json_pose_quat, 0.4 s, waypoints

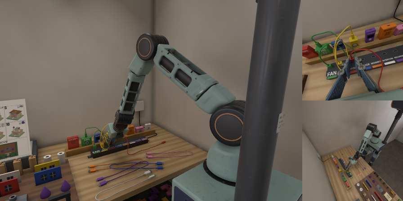R 697 79 69, 71 -5 -71, -7 -100 0, 16. Camera -192 448 518, 78 -58 -22, -59 -80 0
{"arm": {"position": [0.697, 0.079, 0.069], "rotation": [0.014, 0.923, -0.033, 0.382], "gripper": 0.016}}

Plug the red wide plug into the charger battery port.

{"arm": {"position": [0.697, 0.093, 0.069], "gripper": 0.000}}
